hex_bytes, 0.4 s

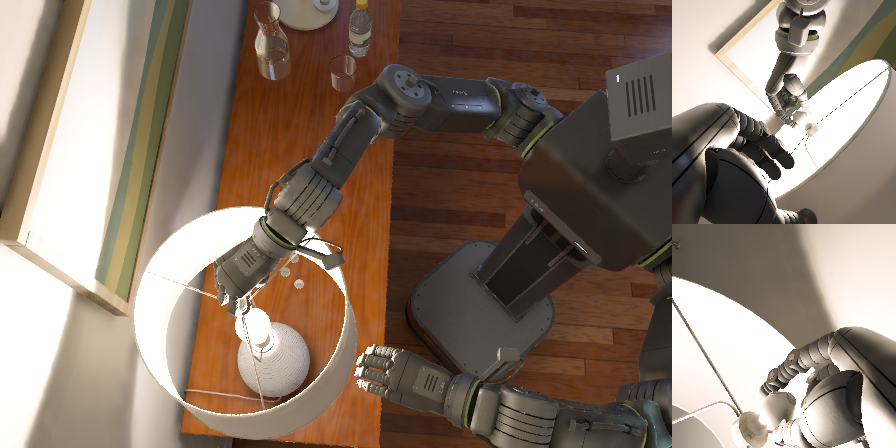R -136 864 208, -24 95 -20, -73 -31 -61, 1, tips 1 31 104, 25 51 106, 5 38 58, -8 35 52, -18 34 47. L 68 845 113, -48 86 18, 79 51 -35, 33, tips 13 -17 104, 17 -62 105, 3 -62 105, -11 -64 103, -23 -65 92. Camera 1554, 1 93 36, 100 -1 0

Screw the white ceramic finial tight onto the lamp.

800800800800800800FFF80080080080080080080080080080080080080080080080080080080080080095B800800800800800800800800800800800800800800800
